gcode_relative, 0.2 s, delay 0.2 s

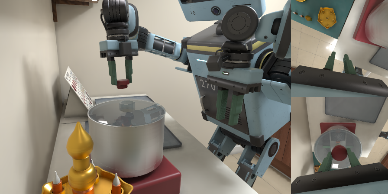R 549 26 1125, -3 12 -99, -98 -22 0, 45. L 389 313 1080, 1 0 -100, 2 -100 0, 27. Base. Camera 770 636 1261, -43 -86 -28, -90 44 2

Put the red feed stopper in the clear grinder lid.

T1 G91 G1 X2.9 Y6.2 Z1.1 A0.0 B0.0 C0.0 S35.4
